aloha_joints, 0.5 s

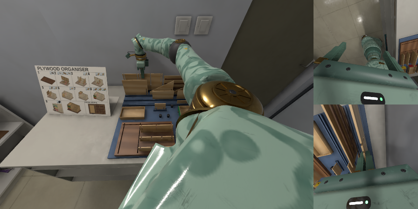R joints 99 62 -100 48 -115 101 -75, 509 -605 153, 1 0 -100, 50 -87 0, 4. L joints 142 48 -110 112 160 -113 97, 402 218 361, 0 0 -100, 0 -100 0, 110. Torso joints 326. Base. Head -62 46. Camera 109 -71 543, 33 -61 -72, -88 -48 0
[2.484, 0.834, -1.926, 1.958, 2.785, -1.979, 1.695, 1.00, 1.736, 1.090, -1.748, 0.845, -2.006, 1.764, -1.316, 0.03, 0.326, 0.000, 0.000, 0.000, -1.075, 0.800]

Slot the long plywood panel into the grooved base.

[2.484, 0.835, -1.926, 1.959, 2.784, -1.979, 1.695, 1.00, 2.021, 1.109, -1.827, 0.961, -2.174, 2.047, -1.379, 0.00, 0.326, 0.000, 0.000, 0.000, -1.075, 0.800]
